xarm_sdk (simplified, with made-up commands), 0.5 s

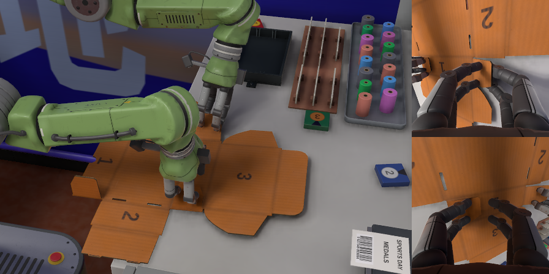R 606 -57 34, 0 40 -92, 2 92 40, 29, tips 19 -22 147, 18 23 146, -18 23 146, -18 -28 146. L 608 129 28, -14 -41 -90, 5 91 -42, 3, tips 18 15 144, 18 -4 144, -18 -8 142, -18 8 147. Base. Camera 817 -840 805, -17 75 -63, 98 21 -1
right.set_servo_cartesian([606.2, -57.4, 34.5, 156.4, -0.2, 179.1])
right.set_gripper_position(195)
right.move_thumb(18.7, -22.5, 146.6)
right.move_index(18.4, 22.5, 146.5)
right.move_middle(-18.4, 22.5, 146.3)
right.move_ring(-18.4, -28.2, 145.8)
left.set_servo_cartesian([608.2, 129.3, 27.6, -155.3, -6.3, 173.8])
left.set_gripper_position(24)
left.move_thumb(18.1, 15.4, 144.2)
left.move_index(18.4, -4.1, 143.9)
left.move_middle(-18.4, -7.8, 141.5)
left.move_ring(-18.4, 8.2, 147.0)
base.move(0.0, 0.0, 0.0)

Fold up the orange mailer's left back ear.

right.set_servo_cartesian([605.8, -54.5, 24.7, 155.0, -0.6, 179.1])
right.set_gripper_position(201)
right.move_thumb(18.7, -23.7, 146.9)
right.move_index(18.4, 22.4, 146.5)
right.move_middle(-18.4, 22.3, 146.3)
right.move_ring(-18.4, -24.6, 147.3)
left.set_servo_cartesian([609.7, 101.4, 47.1, -162.9, -4.6, 179.5])
left.set_gripper_position(212)
left.move_thumb(18.1, 23.3, 146.7)
left.move_index(18.4, -24.9, 146.5)
left.move_middle(-18.4, -23.2, 146.6)
left.move_ring(-18.4, 25.5, 146.2)
